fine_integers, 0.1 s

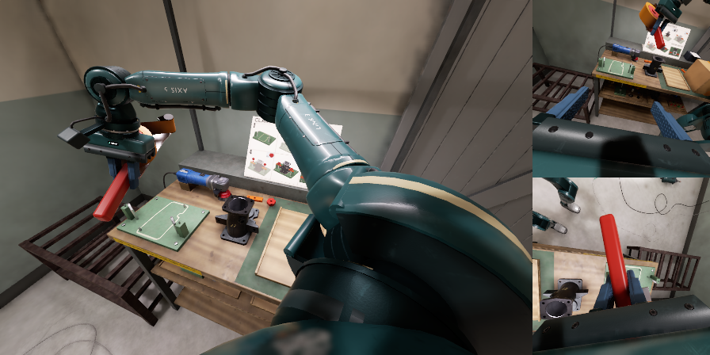R 546 -142 357, 15 24 -96, 74 62 27, 22. L 525 324 353, 30 -86 -42, -95 -32 -2, 110. Base. Head -53 35. Camera 82 -70 607, 49 -65 -58, -80 -60 0
54614,-14193,35674,12837,27882,4421,2185,52540,32373,35282,18091,-13060,11660,11000,0,0,0,-9295,6173

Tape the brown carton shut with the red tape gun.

54620,-14212,35799,12785,27820,4376,0,52502,32354,35282,18087,-13057,11665,11000,6050,2172,-65,-9281,6178
